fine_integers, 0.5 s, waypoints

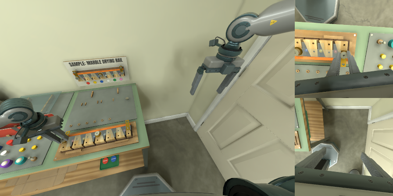R 474 -321 277, 0 0 -100, 0 -100 0, 128. L 378 436 64, 0 1 -100, -34 94 0, 23. Base. Camera 133 -5 601, 70 -5 -72, -7 -100 0
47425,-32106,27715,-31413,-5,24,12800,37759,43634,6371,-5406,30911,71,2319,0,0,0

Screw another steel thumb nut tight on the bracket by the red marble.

47436,-32082,27712,-31406,-4,16,12800,37752,43628,6210,12897,28599,21,0,54,-42,-9
